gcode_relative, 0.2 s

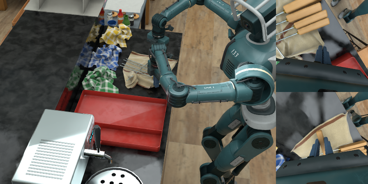R 482 -201 46, 1 0 -100, -87 50 -1, 16. L 460 35 42, 1 0 -100, -58 81 0, 3. Base. Camera 341 1548 1359, 10 -73 -67, -99 -15 1

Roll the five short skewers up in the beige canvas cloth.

T1 G91 G1 X-11.2 Y12.4 Z-0.7 A0.3 B0.4 C-2.5 S8.7
T2 G91 G1 X-9.4 Y3.4 Z-2.1 A0.1 B0.0 C3.2 S3.8
